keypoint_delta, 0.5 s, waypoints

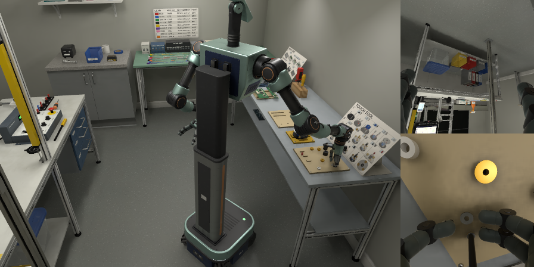R 794 1089 1361, 0 100 0, 23 0 97, 26, tips 0 -22 129, 12 21 131, -12 21 131. L -103 1082 1638, -60 65 -47, 62 0 -79, 126, tips 0 75 145, 12 -74 147, -12 -74 147. Base. Camera 1964, 0 54 84, 100 1 0

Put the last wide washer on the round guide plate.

R501514500501500504499500495t500503500i500498500m500498500 L500500500 B500500500
